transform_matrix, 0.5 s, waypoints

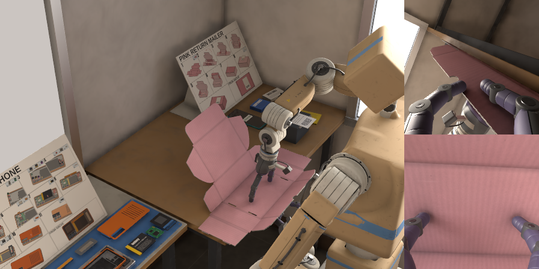R 394 -21 817, 11 1 -99, -4 100 0, 111, tips 0 -64 146, 0 63 146. L 267 20 829, 59 -80 -13, 67 57 -47, 18, tips 0 20 146, 0 -15 145. Base. Camera -374 1376 2135, 48 -67 -57, -81 -59 0
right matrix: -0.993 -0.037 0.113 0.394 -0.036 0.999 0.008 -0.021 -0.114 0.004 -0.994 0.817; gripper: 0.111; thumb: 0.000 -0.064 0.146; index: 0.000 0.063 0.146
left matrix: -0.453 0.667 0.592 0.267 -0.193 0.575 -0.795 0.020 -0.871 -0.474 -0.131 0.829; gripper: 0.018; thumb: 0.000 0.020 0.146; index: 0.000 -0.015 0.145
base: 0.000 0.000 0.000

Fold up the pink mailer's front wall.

right matrix: -0.993 -0.035 0.115 0.395 -0.035 0.999 0.005 -0.023 -0.115 0.001 -0.993 0.807; gripper: 0.096; thumb: 0.000 -0.056 0.147; index: 0.000 0.053 0.149
left matrix: -0.813 0.346 0.469 0.303 -0.122 0.687 -0.717 0.021 -0.570 -0.640 -0.516 0.869; gripper: 0.021; thumb: 0.000 0.017 0.146; index: 0.000 -0.018 0.146
